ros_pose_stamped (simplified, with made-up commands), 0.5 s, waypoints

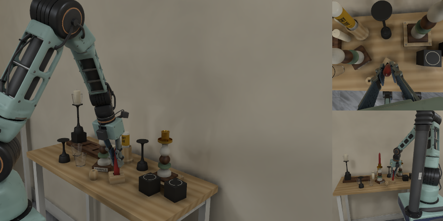R 477 109 84, 28 6 -96, 25 -97 1, 19. Base. Camera -158 -708 517, 73 65 -22, 67 -74 3
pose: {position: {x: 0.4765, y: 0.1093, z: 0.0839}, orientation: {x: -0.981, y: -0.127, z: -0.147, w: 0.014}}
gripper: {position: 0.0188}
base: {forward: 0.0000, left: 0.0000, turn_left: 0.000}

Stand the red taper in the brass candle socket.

pose: {position: {x: 0.4849, y: 0.0958, z: 0.1585}, orientation: {x: -0.982, y: -0.118, z: -0.148, w: 0.013}}
gripper: {position: 0.0000}
base: {forward: -0.0001, left: 0.0000, turn_left: 0.000}
